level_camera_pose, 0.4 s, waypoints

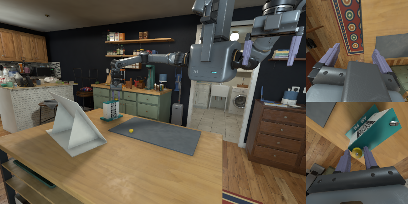R -312 261 1195, 0 100 0, -90 0 -43, 38. L 336 -38 432, 0 100 0, -73 0 69, 94. Base. Camera 432, 1 23 97, 100 -5 0
R422565549500600500410500457038 L584491358500600500427500569094 B500500500

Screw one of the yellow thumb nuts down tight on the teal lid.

R422565549500600500406500467019
